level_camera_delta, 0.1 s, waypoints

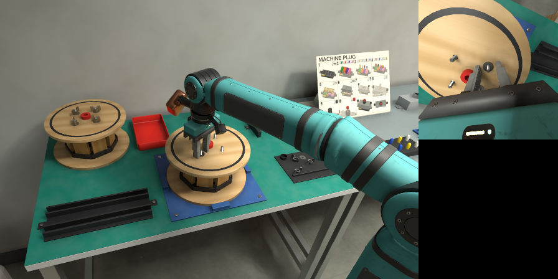R 1 575 708, 0 100 0, -65 0 -76, 32. Camera 728, 3 60 80, 100 -5 0

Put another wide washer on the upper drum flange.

R502462501501500500500
